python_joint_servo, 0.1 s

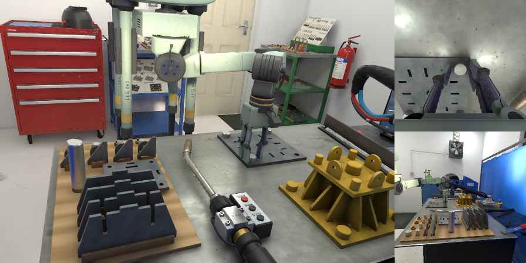R joints -78 96 81 117 81 95 -40, 634 136 44, 0 0 -100, -1 -100 0, 39. Torso joints 592. Base. Camera 1265 -314 432, -84 36 -40, 36 93 8
arm.servo_j([-1.353, 1.673, 1.420, 2.041, 1.409, 1.653, -0.695])
arm.gripper.move(0.039)
torso.move(0.592)
base.move(0.000, 0.000, 0.000)

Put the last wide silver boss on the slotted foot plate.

arm.servo_j([-1.348, 1.712, 1.365, 2.025, 1.351, 1.686, -0.697])
